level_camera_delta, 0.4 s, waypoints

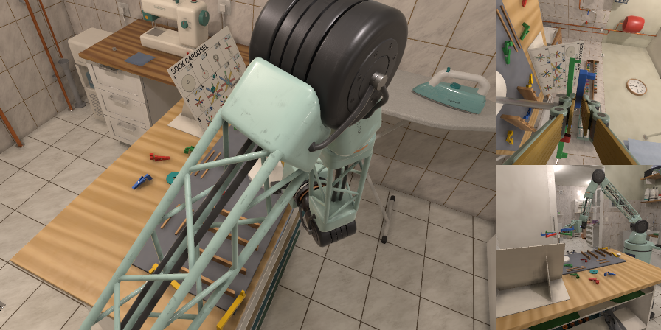R 93 619 748, -32 2 95, 0 -100 2, 13. Base. Camera 1726, 2 72 70, 100 -3 0

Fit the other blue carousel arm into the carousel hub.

R499508500501500500487 B500500500
